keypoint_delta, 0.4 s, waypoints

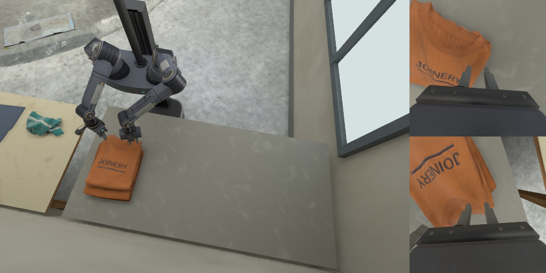R -568 1120 449, 1 98 -20, -86 12 50, 30. L -381 1120 418, -8 98 -18, 97 12 23, 30. Base. Camera 2069, 4 92 38, 100 -4 0

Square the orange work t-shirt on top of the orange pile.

R508536448504511567490500530 L476536453519498527516510563
